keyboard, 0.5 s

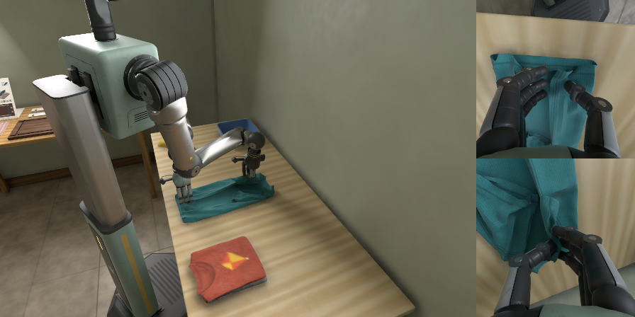R 57 821 1048, -9 97 24, -22 -26 94, 0, tips 0 -6 142, 23 4 144, 0 12 147, -23 3 145. L -242 865 928, 5 99 -13, -34 14 93, 26, tips 0 23 145, 23 -21 146, 0 -21 146, -23 -21 147. Base. Camera 897, 0 57 82, 100 0 0

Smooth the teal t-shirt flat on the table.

L> d6 r16 s10 k2 q1 l2 thumb 0 1 0 middle 0 -1 0
